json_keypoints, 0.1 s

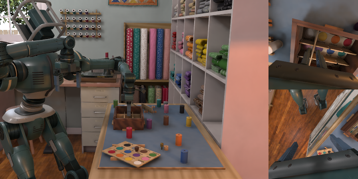R 350 -39 267, 0 0 -100, 0 100 0, 110. L 382 359 52, 1 -1 -100, 67 -74 1, 20. Base. Camera 1464 -849 560, -64 74 -22, 75 66 1
{"right": {"points": [350.4, -38.9, 387.0, 350.4, -103.8, 267.0, 350.5, 26.2, 267.1]}, "left": {"points": [381.5, 359.3, 172.3, 395.6, 343.7, 52.5, 368.7, 373.4, 52.2]}, "base": [0.0, 0.0, 0.000]}

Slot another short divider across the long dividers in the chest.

{"right": {"points": [350.5, -39.0, 387.1, 350.5, -103.9, 267.0, 350.6, 26.1, 267.1]}, "left": {"points": [379.7, 360.2, 201.3, 393.7, 344.5, 81.5, 367.0, 374.4, 81.1]}, "base": [0.2, -0.1, 0.000]}
